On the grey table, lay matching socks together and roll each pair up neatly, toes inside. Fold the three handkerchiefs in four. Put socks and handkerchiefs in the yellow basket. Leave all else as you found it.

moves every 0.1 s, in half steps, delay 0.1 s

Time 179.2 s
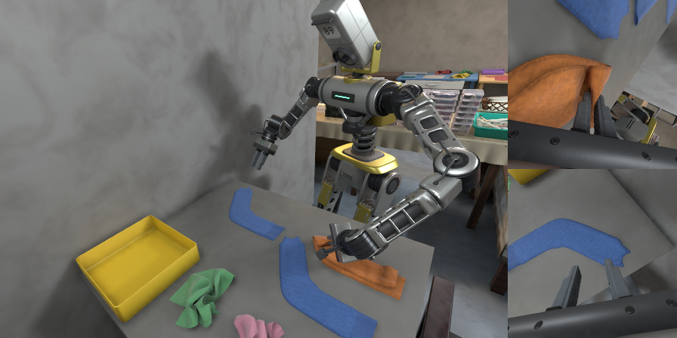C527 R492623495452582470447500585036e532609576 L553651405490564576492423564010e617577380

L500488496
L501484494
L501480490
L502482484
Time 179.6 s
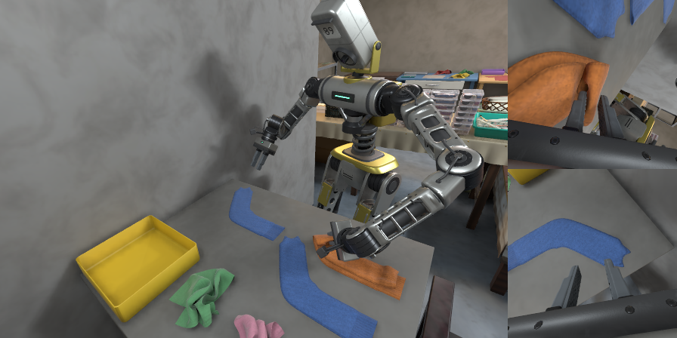C527 R492623495452582470447500585036e532609576 L553648404490564576492423564019e618576380

L502484480
L502486478
L502490480
L501496486
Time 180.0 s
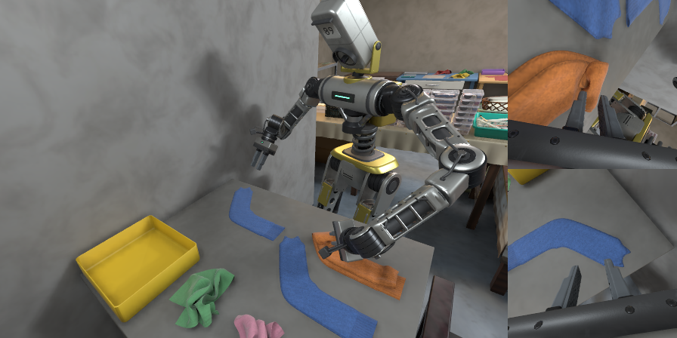C527 R492623495452582470447500585036e532609576 L553644400490564576492423564019e619574379

L501498494
hold
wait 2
L500498500496500500537
L500496502490500499500
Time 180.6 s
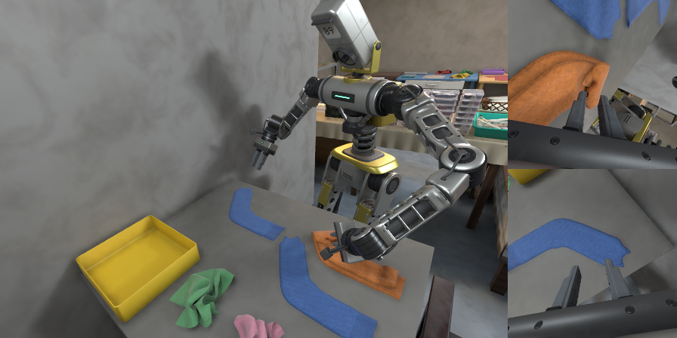C527 R492623495452582470447500585036e532609576 L553644399490564576492423564019e619574379

L500492504482500498500
L499490506474500497500
L497488508470502497500
L497488508470502497500
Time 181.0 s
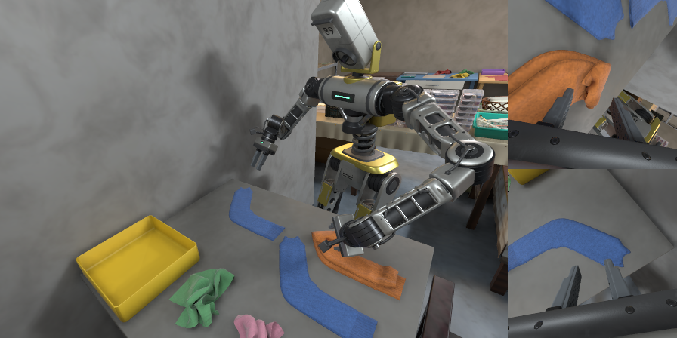C527 R492623495452582470447500585036e532609576 L553643399491571569491430571056e622571378

L499490506470502497500
L499492506470502497500
L499494508470500495500
L499494510472500495500
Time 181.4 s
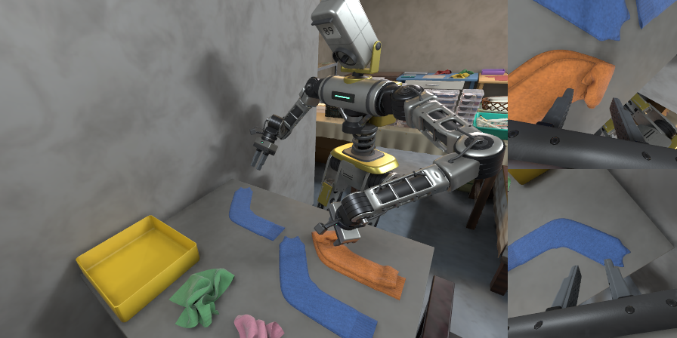C527 R492623495452582470447500585036e532609576 L553640401494587549491451586056e624566377

L499496510472502495500
L499496508470502495500e484488498
L499498508470502497500e482488498
L499498508470502497500
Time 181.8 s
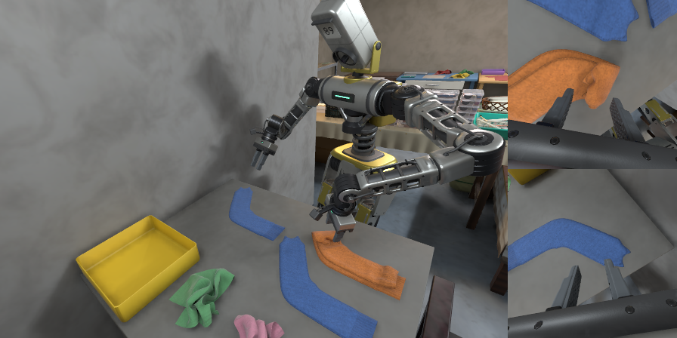C527 R492623495451582470447500585036e532609576 L553640403497595532490468594056e622564377

L499500510470502497500
L497500510470502497500
L499502510470502497500
L499502510470502497500
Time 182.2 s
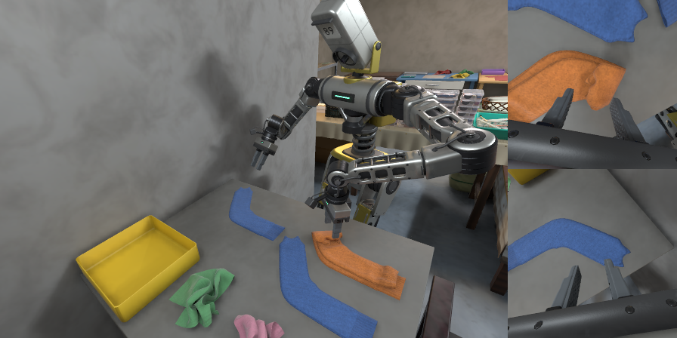C527 R492623495452582470447500585036e532609576 L553639405499600510491490599056e617563377

L499502510472502497500
L499504510472502497500
L499506510470502497500
L501506510470502497500
